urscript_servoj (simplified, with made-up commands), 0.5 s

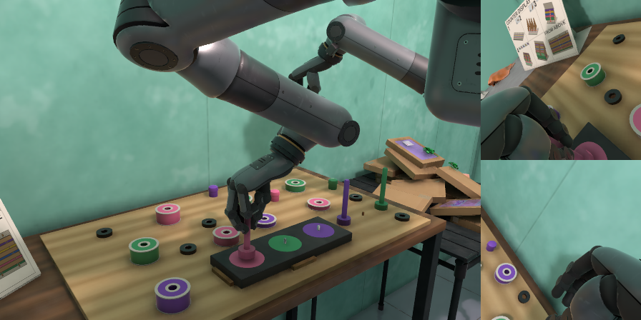R joints 25 32 -7 98 35 -79 3, 644 -289 244, 0 0 -100, 96 28 0, 21, tips 17 28 124, 25 66 124, 6 66 125, -13 40 67. L joints 70 34 -103 112 58 -105 171, 435 97 105, -1 8 -100, -33 -94 -7, 0, tips 17 -37 123, 24 -52 124, 6 -55 125, -14 -43 56. Torso joints 756. Camera -78 562 447, 72 -63 -31, -66 -75 0
right: servoj([0.4319, 0.5525, -0.1213, 1.7050, 0.6194, -1.3773, 0.0445])
right: rq_move(199)
right: set_thumb([0.017, 0.028, 0.124])
right: set_index([0.025, 0.066, 0.124])
right: set_middle([0.006, 0.066, 0.125])
right: set_ring([-0.013, 0.040, 0.067])
left: servoj([1.2294, 0.5885, -1.7987, 1.9559, 1.0106, -1.8291, 2.9865])
left: rq_move(254)
left: set_thumb([0.017, -0.037, 0.123])
left: set_index([0.024, -0.052, 0.124])
left: set_middle([0.006, -0.055, 0.125])
left: set_ring([-0.014, -0.043, 0.056])
set_torso([0.756])

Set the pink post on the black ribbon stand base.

right: set_index([0.025, 0.066, 0.125])
left: servoj([1.2235, 0.5869, -1.7993, 1.9518, 1.0043, -1.8272, 2.9854])
left: rq_move(255)
left: set_thumb([0.016, -0.053, 0.117])
left: set_index([0.024, -0.048, 0.122])
left: set_middle([0.006, -0.043, 0.118])
left: set_ring([-0.013, -0.042, 0.057])
